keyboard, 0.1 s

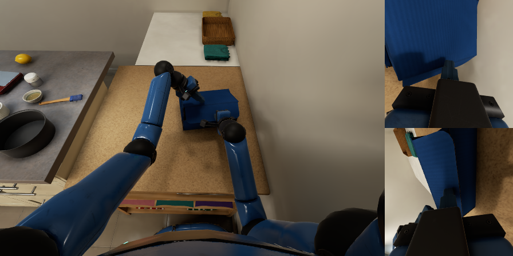R 116 606 501, -11 57 81, 8 82 -57, 0. L 42 561 564, 66 74 9, 74 -67 10, 0. Base. Head -3 54. Camera 752, 0 81 58, 100 0 0

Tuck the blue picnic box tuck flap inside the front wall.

R> w1
